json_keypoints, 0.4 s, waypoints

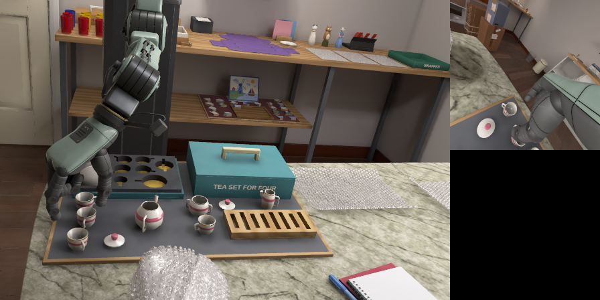R 739 -228 87, -1 0 -100, 41 -91 0, 45, tips 19 12 149, 19 100 150, 8 53 89, -13 48 79. Base. Camera 1435 -238 557, -84 34 -43, 31 94 14
{"arm": {"points": [739.7, -228.1, 207.2, 725.3, -198.6, 87.3, 751.9, -258.0, 87.2], "thumb": [19.3, 12.3, 148.8], "index": [19.0, 100.1, 150.0], "middle": [8.2, 52.8, 89.4], "ring": [-13.3, 48.2, 79.4]}, "base": [0.0, 0.0, 0.000]}

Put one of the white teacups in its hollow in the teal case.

{"arm": {"points": [762.9, -232.6, 184.4, 747.7, -203.9, 64.4, 777.7, -261.6, 64.4], "thumb": [19.2, 12.2, 148.8], "index": [19.1, 100.4, 150.0], "middle": [8.2, 52.4, 89.0], "ring": [-13.3, 48.1, 79.4]}, "base": [0.1, 0.0, 0.000]}
